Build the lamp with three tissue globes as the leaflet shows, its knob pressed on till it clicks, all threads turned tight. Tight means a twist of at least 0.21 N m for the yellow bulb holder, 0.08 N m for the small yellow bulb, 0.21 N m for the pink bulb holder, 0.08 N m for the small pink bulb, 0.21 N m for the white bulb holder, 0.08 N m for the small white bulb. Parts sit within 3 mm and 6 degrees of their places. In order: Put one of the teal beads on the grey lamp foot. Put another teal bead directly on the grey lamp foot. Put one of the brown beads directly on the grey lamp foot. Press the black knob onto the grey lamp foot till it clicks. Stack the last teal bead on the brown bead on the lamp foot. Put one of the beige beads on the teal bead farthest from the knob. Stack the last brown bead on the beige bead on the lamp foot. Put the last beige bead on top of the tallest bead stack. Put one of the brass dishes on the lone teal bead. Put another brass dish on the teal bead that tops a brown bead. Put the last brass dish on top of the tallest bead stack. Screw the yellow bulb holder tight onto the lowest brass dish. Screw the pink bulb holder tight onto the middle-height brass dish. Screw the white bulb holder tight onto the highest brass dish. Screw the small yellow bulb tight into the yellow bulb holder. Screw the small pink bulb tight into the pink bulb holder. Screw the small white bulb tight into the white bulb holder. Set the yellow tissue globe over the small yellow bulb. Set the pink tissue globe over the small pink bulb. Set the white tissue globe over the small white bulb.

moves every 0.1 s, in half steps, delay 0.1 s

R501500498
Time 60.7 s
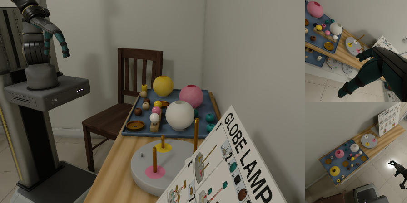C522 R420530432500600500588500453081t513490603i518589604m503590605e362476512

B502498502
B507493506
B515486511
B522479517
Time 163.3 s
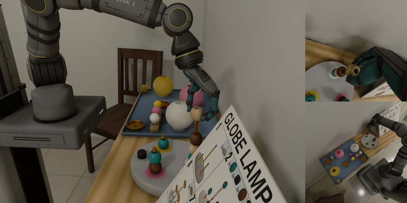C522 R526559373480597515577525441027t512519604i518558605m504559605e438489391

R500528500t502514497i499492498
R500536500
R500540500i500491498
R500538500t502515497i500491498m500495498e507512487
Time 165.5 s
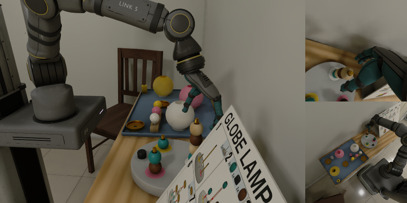C522 R527558374481597515576524440078t512494605i518585605m503584606e439489391

R492456555498506498500
R488464577496506498500
R483478601496508496500
R479490618496508496500e475468562
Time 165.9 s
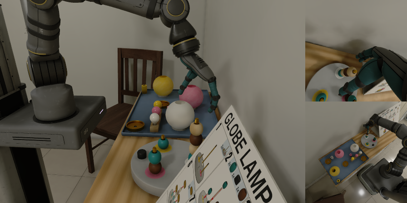C522 R526552384483598514574522437081t512492604i518588605m503587606e436485397

R476504626496510496500e479472562
R474514628494510495500e484478559
R474522628494512495500
R474526626494512495500
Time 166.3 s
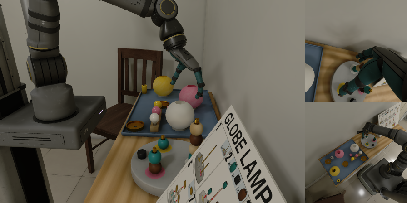C522 R521554409488599511570516431081t512492604i518588605m503587606e432479411

R474530624494512495500
R476532624495510493500
R476536624495512493500
R477540622494512495500
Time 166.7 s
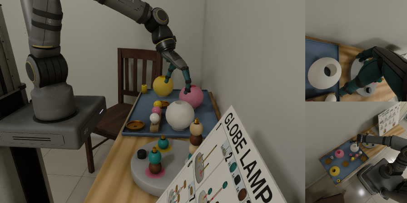C522 R517559432493599508566511426081t512492604i518588605m503587606e435479416

R475544620494512495500e563524513
R475544620494512495500e572532520
R475546620494510495500e577540531
R477550620494510495500
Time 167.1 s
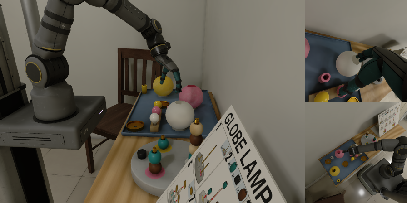C522 R512567453496600505560506421081t512492604i518588605m503587606e447484420

R477554618496510496500
R477558614496510496500
R476560608496510496500
R479564598496508496500
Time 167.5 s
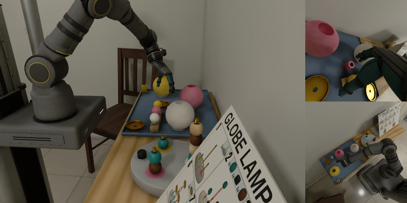C522 R509576472498600502556503417081t512492604i518588605m503587606e457491428

R484564573496506498500
R491558543e528550541
R496538520
hold
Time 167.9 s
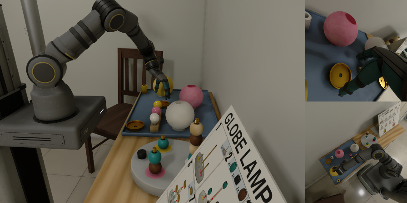C522 R506587484499600499553500415081t512492604i518588605m503587606e464502441

hold
hold
R500516498
R502530496
R502540498
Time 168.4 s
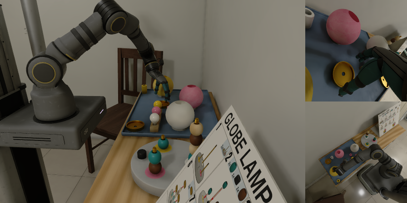C522 R506590485500600500553500415081t512492604i518588605m503587606e466505442

R502540498
R500534498
R500526498
R500514498
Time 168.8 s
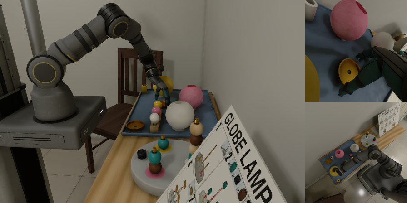C522 R507596485500600500553500415081t512492604i518588605m503587606e467507443

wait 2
R500500498
hold
Rt500505501i500495501m501498500
Rt500508501i500493501m501496500
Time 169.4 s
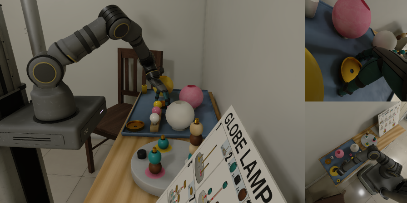C522 R507598485500600500553500415081t512492604i518587605m503588606e468508444

hold
Rt500504500i500496500m500495500
Rt500503500i500496500m500495500
Rt500503500m500495500
Rt500504500i500501500m500495500
Rt500499500m500495500
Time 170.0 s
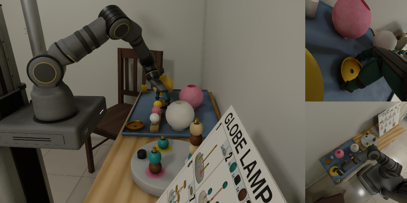C522 R507598485500600500553500415066t513501605i518579606m504580605e468508444

Rt500498500m500495500
Rt500503500i500498500m500499500
Rt500511500i499494500m500498500
Rt501517500i499490501m500496500
R500496498t501517500i499490501m500494500
R500480496t501517500i500488501m500492500
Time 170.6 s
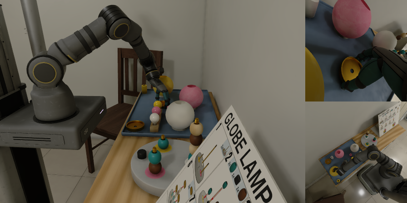C522 R507598485500600500553500415063t513503605i518578606m504579605e468508444

R501460494
R500436484t500517499i500489500e487464474
R499422470
R500418446
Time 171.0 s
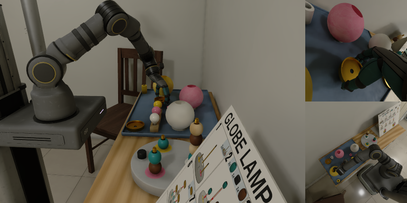C522 R506591483500600500553500415063t513502605i518577606m503577605e466505442

R500422426500502500500
R498432405
R498442391
R499454383e434442437
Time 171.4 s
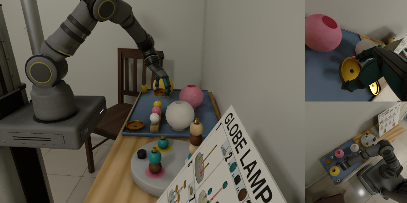C522 R506576467500600500553500415063t512502604i518577606m503577605e456490429

R499464379498502500500
R499474377
R498480375500502500500
R498486373500504502500
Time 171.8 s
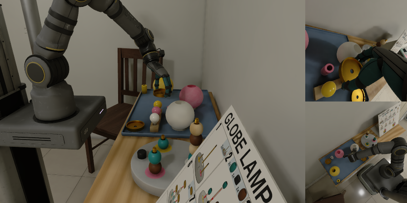C522 R506571446500600500552500415063t512502604i518577606m503577605e442481421

R498490373
R500496373
R498500375
R498504375498502500500
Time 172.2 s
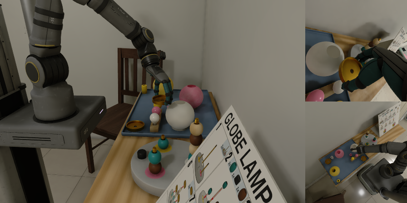C522 R506570426500600500551501414063t512502604i518577606m503577605e433478420

R498508375
R499514379
R500520389500502500500
R498524407
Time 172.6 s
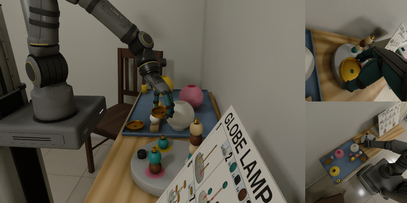C522 R505572402500600500550500413063t512502604i518577606m503577605e429477418

R500528430
R499532456e520510468
R501536476
R501528490
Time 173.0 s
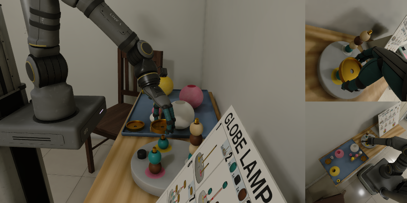C522 R505577392499600500550500413063t512502604i518577606m503577605e431478414

hold
hold
hold
R502502502
R502506502500500502500
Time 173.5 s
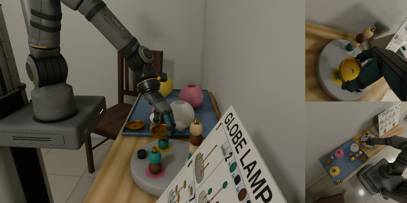C522 R505580392500600500550500413063t512502604i518577606m503577605e433479412

R502510502
R502510500
R500512500
R500514498
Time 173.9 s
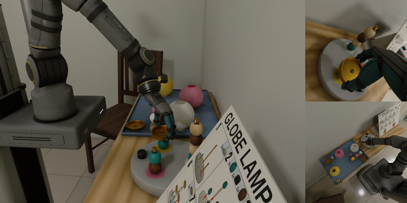C522 R506582392499600500550500413063t512502604i518577606m503577605e435480410

R500518498
R500518498
R500512500
hold
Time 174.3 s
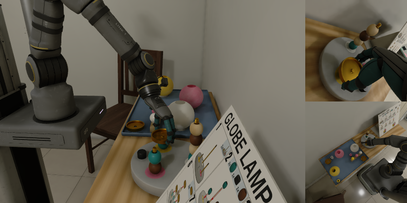C522 R506585392499600500550500413063t512502604i518577606m503577605e437481409

hold
Rt500513500i499492501m500495500
Rt500504500i500497500m500498500
Rt500499500i500501500m500501500
Rt500499500i500501500m500501500
Rt500499500i500502500m500502500
R502496498t500498500i500502500m500503500
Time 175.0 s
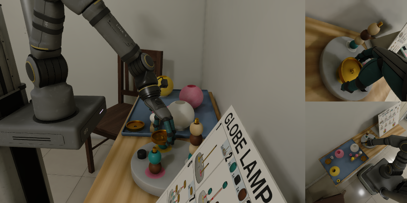C522 R505585392499600500550500413067t512500604i518579605m503579605e437481409

R502480500t500494500i500505500m500505500
R502456500500496500500t500491500i500507500m500507500
R502432504500490500500m500506500
R503414510500482500500
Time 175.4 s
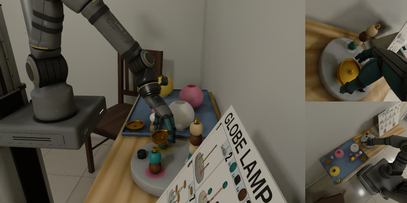C522 R506582392499600500550500413078t512494604i518585605m503584605e435480411

R511406531500476500500
R520406556500470500500
R529422584500466500500
R535440600500464500500
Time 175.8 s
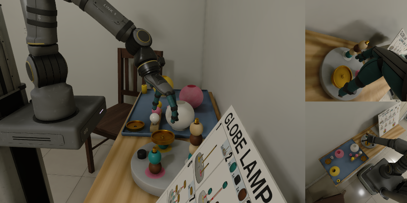C522 R508564399499600499563500423081t512491604i518585606m503588605e422476423

R538460613500462500500
R540476617502460500500
R541488621502458500500
R541498621502458500500
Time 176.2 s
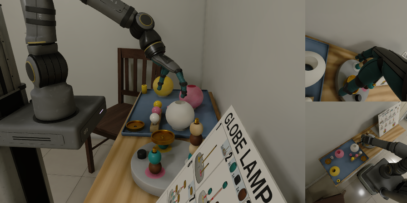C522 R514558416500600499578500437081t512491604i518585606m503588605e422476425

R541506621500458500500
R541512619502456500500
R541516619502456500500e574522468
R541520619502456498500e579528472
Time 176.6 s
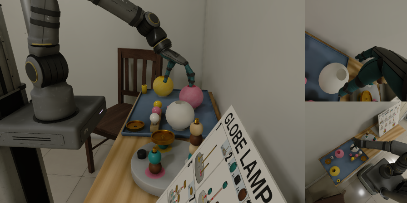C522 R522558441499600499593500463081t512491604i518585606m503588605e434478419

R541524619502456498500
R539526619502454498500
R540530617502456500500
R540532617500456498500
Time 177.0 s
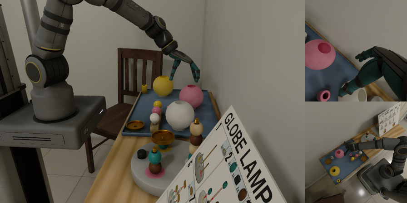C522 R528562460499600499599500486081t512491604i518585606m503588605e445483417

R540536615500456498500
R540538615502458498500e577568529
R540542615502458500500e575576534
R540544613502460498500e570582544
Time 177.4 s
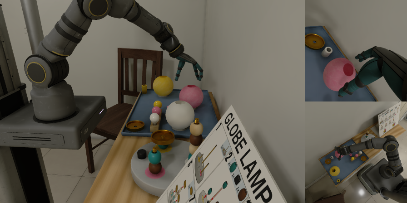C522 R535568481500600499599501513081t512491604i518585606m503588605e460493421

R538546613502462498500
R536548609502464498500
R535552602502468498500
R532556590502472498500
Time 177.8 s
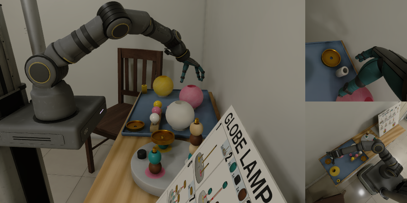C522 R543577504499600499592501539081t512491604i518585606m503588605e473513434

R523556565500478498500
R514554538500486498500
R508536515
R504516504
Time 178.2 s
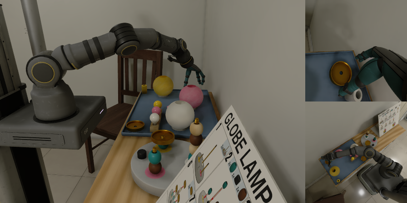C522 R546586515499600499587501549081t512491604i518585606m503588605e475523441

hold
hold
R500522500
R500544500
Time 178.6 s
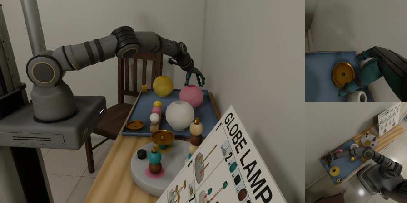C522 R547589516500600500586500550081t512491604i518585606m503588605e475525442

R500552500
R500542500
R500526498
hold
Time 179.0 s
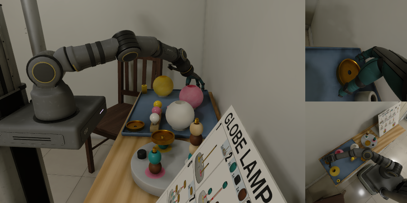C522 R547597516500600500586500550081t512491604i518585606m503588605e476529444

hold
hold
Rt500506501i500499500m500498500
Rt500508501i500497500m500495500
Ri500498500
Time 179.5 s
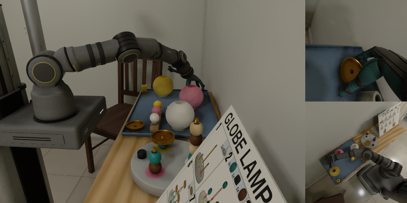C522 R547598516500600500587500550081t512492604i518584606m503587605e476529444

Rt500505500i500501499m500495500
Rt500504500m500495500
Rt500499500i500504499m500495500
Ri500507498m500495500
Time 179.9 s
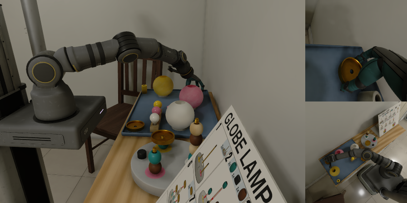C522 R547598516500600500587500550068t513499604i518580607m503580605e476529444

Rt500499500m500495500
Rm500495500
Rm500495500
Rt500506501i500499500m500499500
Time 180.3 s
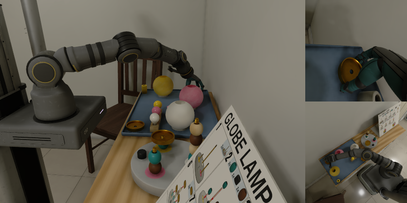C522 R547598516500600500587500550070t513497604i518585606m503576605e476529444

Rt500514501i500495501m500498500
R500496498t501519501i500492502m500496500
R500480498t500516500i500495501m500493499
R500458498500504500500m500492499
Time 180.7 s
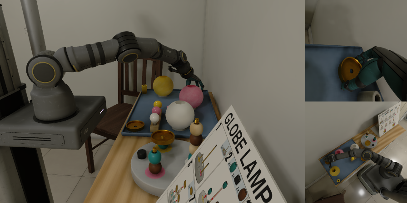C522 R547597516500600500586500550064t513502605i518579607m503577605e475529444

R498432496500510500500i500495501m501491499e495468493
R497416492500516500500e493460491
R492410479500520500500
R490410467500522500500
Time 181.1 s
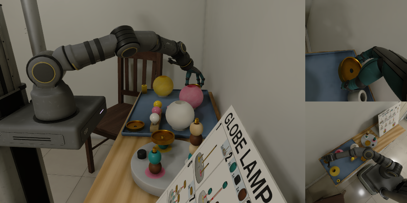C522 R546584515500600500590500543063t513502605i518579607m504577605e474521442

R482414442500526500500
R475418419500530500500
R469428398500534500500
R466440388500536502500
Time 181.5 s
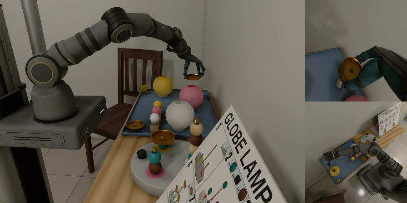C522 R542570503501600500596499526063t513502605i518579607m504577605e469506433

R465452381500538502500e446422438
R463460379500540502500e442430441
R461468377500540502500
R461474375500540502500
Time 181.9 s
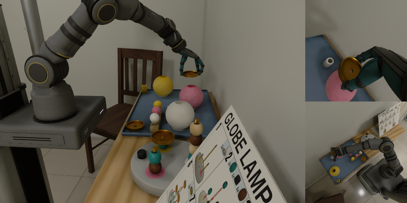C522 R537563484501600500600499506063t513502605i518579607m504577605e462495425

R462480373500542502500
R462482373500542502500
R462486373498544502500
R462490373498544502500
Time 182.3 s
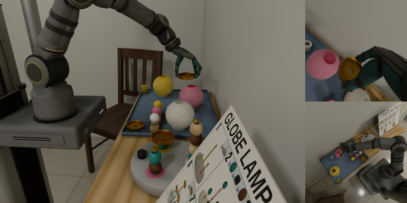C522 R529559459501600500597500477063t513502605i518579607m504577605e444483418

R462494373500544502500
R462496373500542502500
R462498373500542500500
R462500373500542500500
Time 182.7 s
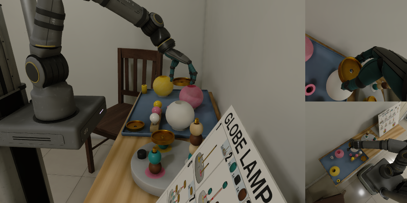C522 R522558437500600500588500452063t513502605i518579607m504577605e432478420

R461504375500542500500
R462506373500542502500
R464508373498542502500
R464508373498540502500
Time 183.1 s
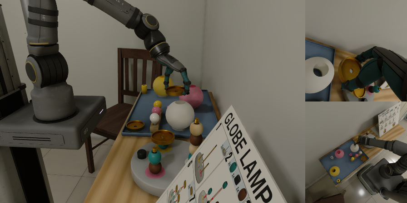C522 R516559417500600501575500434063t513502605i518579607m504577605e426476422

R461510375500538500500
R461512375500538500500
R461516375500536500500
R463520375498534502500
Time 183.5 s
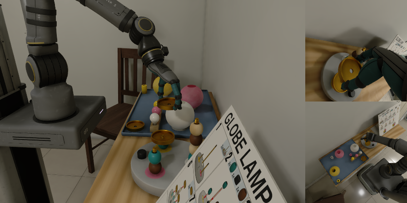C522 R509561395500600501557500418063t513502605i518579607m504577605e423476422

R463524379498532502500
R464526385498530500500
R470526402500526500500
R476528423500520500500e514508459
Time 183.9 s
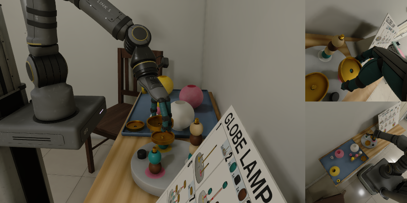C522 R502566372500600500538500408063t513502605i518579607m504577605e427477415

R485534450500512500500
R491536471500508500500
R497526490
hold
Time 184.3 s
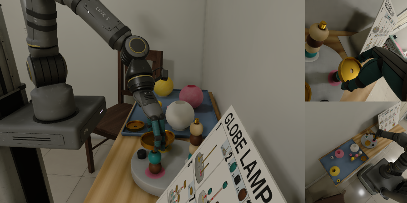C522 R500572365500600501532501405063t513502605i518579607m504577605e429478409

R502502500498500500500
hold
hold
R500500498
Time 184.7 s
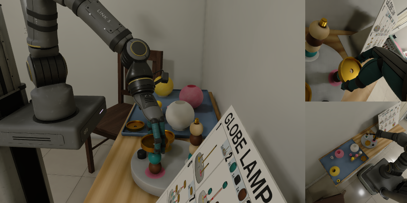C522 R500572365500600500532500405063t513502605i518579607m504577605e430478409

hold
R498504498
R498506498502500500500
R498510498
R498510498
